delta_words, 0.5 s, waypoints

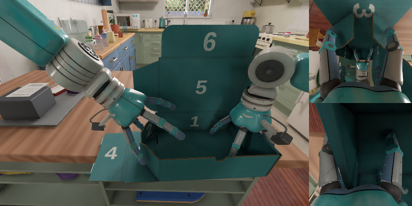R 232 298 273, 2 100 -1, -73 2 68, 126, tips 0 -73 124, 73 0 123, 0 74 123, -73 0 123. L 8 231 251, 68 73 2, -55 49 68, 126, tips 0 73 123, 72 0 124, 0 -73 123, -73 0 123. Base. Head 0 31. Camera 1151, 0 52 85, 100 0 0

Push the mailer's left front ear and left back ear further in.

R right 1 down 8 near 3 tipnear 1 tipright 1 close 8t500500500i496500501m500489504r500500500 L right 77 down 3 away 12 ccw 1 tipleft 3t500501500i501500500m500500500r500500500 B500500500
